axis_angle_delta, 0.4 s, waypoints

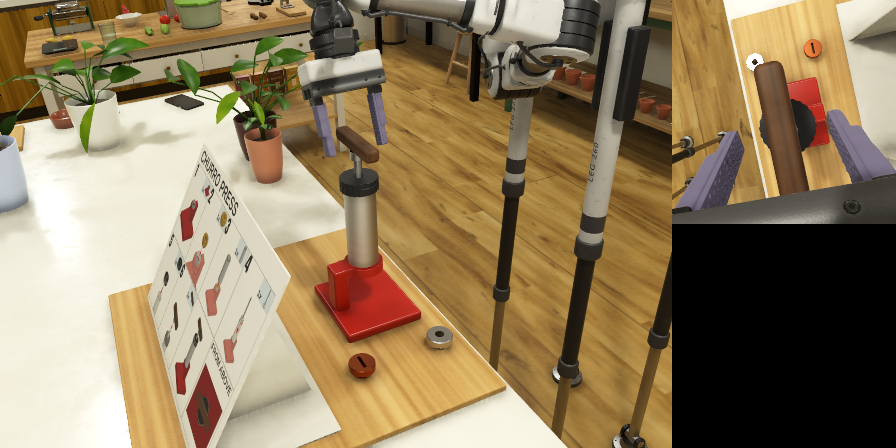R 685 317 307, -4 38 -93, 99 12 0, 70. Base. Camera 912 1082 648, -21 -83 -51, -96 28 -7

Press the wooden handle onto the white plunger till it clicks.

position: -0.5 -0.4 3.2; rotation: 0.45 -0.89 -0.03 0.7
